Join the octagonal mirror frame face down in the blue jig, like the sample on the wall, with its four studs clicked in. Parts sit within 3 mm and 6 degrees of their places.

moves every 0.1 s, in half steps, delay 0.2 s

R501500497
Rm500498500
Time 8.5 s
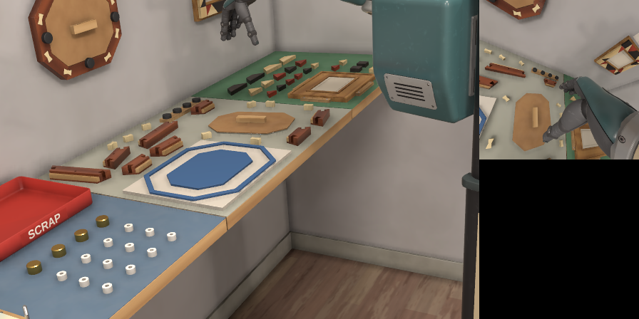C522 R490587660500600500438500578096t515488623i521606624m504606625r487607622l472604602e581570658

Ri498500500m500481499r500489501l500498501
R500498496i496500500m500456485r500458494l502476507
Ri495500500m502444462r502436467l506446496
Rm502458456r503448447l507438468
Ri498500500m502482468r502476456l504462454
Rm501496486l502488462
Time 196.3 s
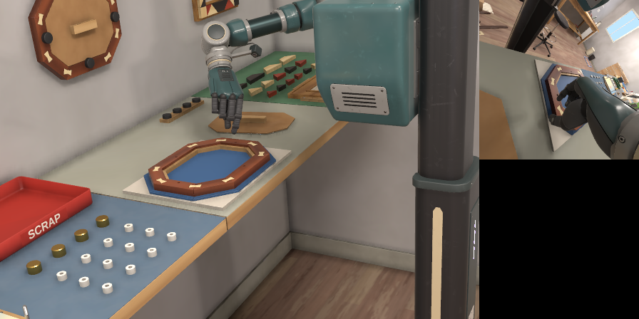C522 R482633633489599493521495402020t515522625i515571626m507544574r490540566l479540559e557575673

R528500614502554487500e560492504
R527502605500550488500e548494502
R523504586498542489500
R516506558500528493500
R508504530501514497500
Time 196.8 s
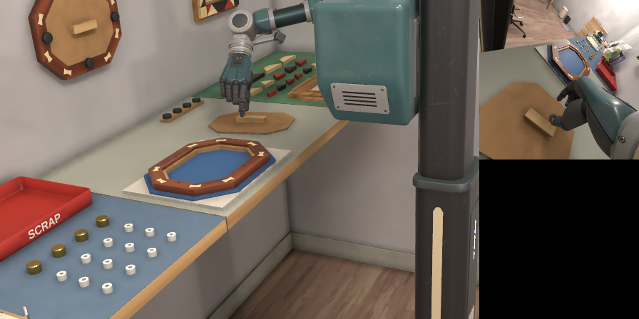C522 R490633662498600496473496404020t515522625i515571626m507544574r490540566l479540559e572573674

R503502510502506499500
hold
hold
hold
hold
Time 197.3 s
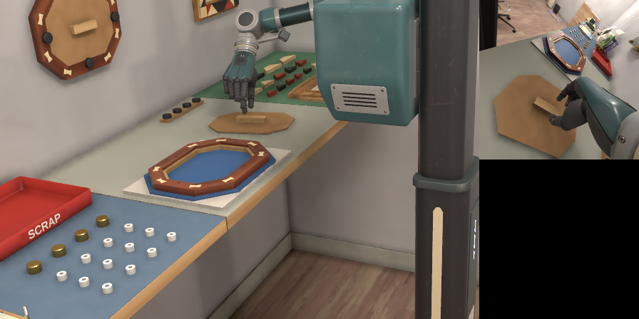C522 R491634667499600497466497406020t515522625i515571626m507544574r490540566l479540559e574573674

hold
R500498496
hold
R500498496
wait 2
R507508496
R511518496
R511524496
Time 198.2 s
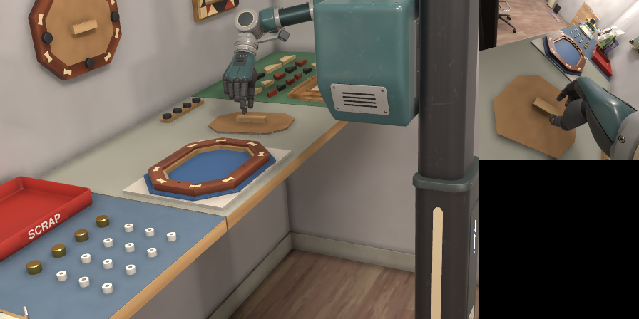C522 R491635666499600497466497406020t515522625i515571626m507544574r490540566l479540559e574573674

R507526496t500504500i500497500
R502522496t500507500i500494500
R501514497
R501506497t500506500i500494500
Rt500506500i500494500
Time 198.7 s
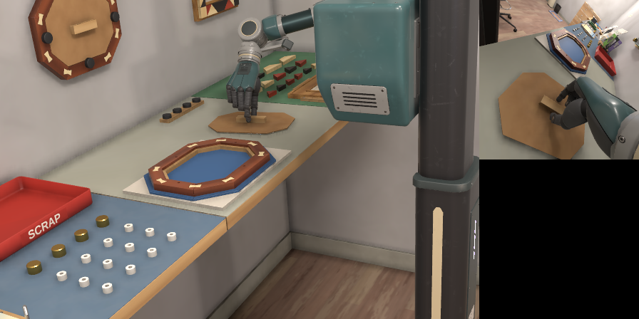C522 R493641666499600497466497406012t515528625i515566626m507544574r490540566l479540559e575575674

Rt500506500i500494500
Rt500502499i500498499
Rt500508497i501491497r500500499
Rt501515495i502485495m500500497r500500497l500500497
Rt502520493i504480493
Ri503481493m500500497r500500497
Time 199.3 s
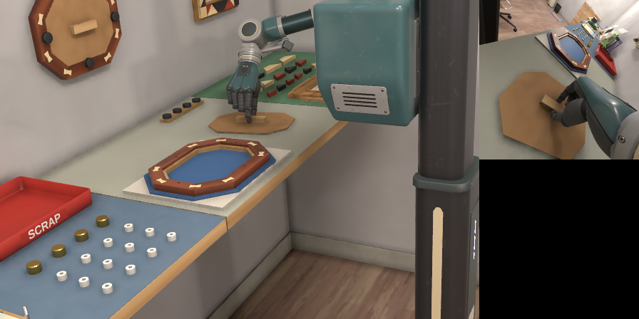C522 R493641666499600497466497406006t515532625i515562625m507544574r490540565l479540559e575575674

R501496497m500500497r500500497l501501498
R500486496m500500497l501501498
R498470489498496501500m500500497r500500497l501501498
R491446468498484501500m500500497r500500497l500500498
R483432440498472501500e469482502
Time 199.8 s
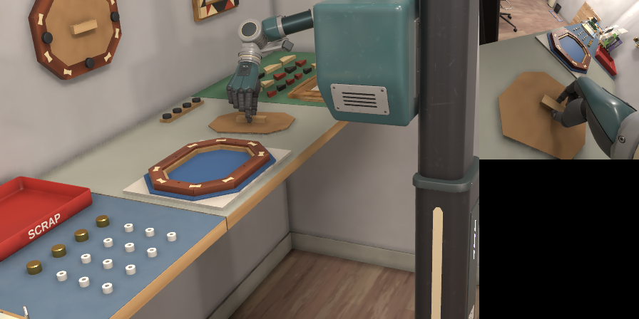C522 R493639665499600496467496406005t515532624i515562625m507544568r490540560l479541555e575575674

R471442408498456501500m500500497r500501498l500500498e443482501
R465466386497442499500e415492497
R461484375497434499500m500500497r500501498l500501498e399504490
R460492370497434499500e384506480
R462498369497434499500e380506471
